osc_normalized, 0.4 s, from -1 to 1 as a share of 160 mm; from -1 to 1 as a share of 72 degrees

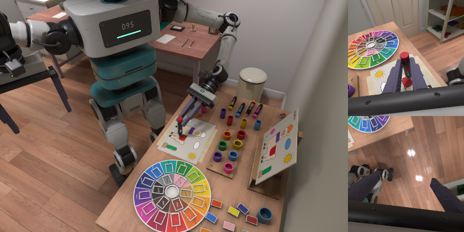R 336 -381 337, 0 0 -100, 0 -100 0, 128. L 399 60 97, 10 -86 -51, -99 -12 0, 19. Base. Camera 912 -332 759, -59 41 -70, 59 81 -2

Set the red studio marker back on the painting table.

[0.000, 0.000, 0.000, 0.000, 0.000, 0.000, -1.00, -0.057, 0.244, 0.189, 0.189, 0.030, 0.040, 0.99, 0.000, 0.000, 0.000]
